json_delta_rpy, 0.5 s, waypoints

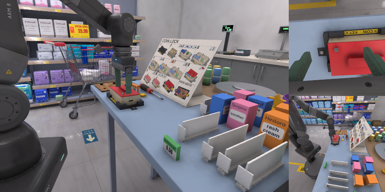R 382 188 82, 0 0 -100, -37 93 0, 92. Base. Camera 370 -440 266, 14 93 -33, 99 -14 3

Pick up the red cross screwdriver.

{"arm": {"position": {"x": 1.8, "y": 22.6, "z": 9.4}, "rotation": {"roll": -0.1, "pitch": 0.1, "yaw": 28.6}}, "base": {"forward": -0.3, "left": 0.1, "turn_left": 0.0}}
